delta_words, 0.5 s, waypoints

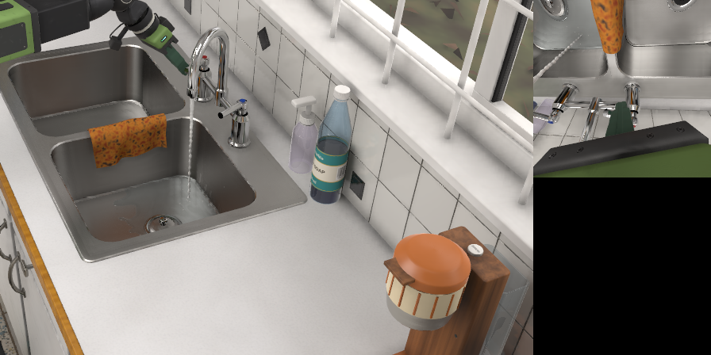R -111 1002 1694, 58 79 20, -56 20 81, 0. Camera 1283, 5 61 79, 100 -9 0

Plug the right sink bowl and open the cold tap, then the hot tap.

R right 16 up 1 near 13 tipaway 0
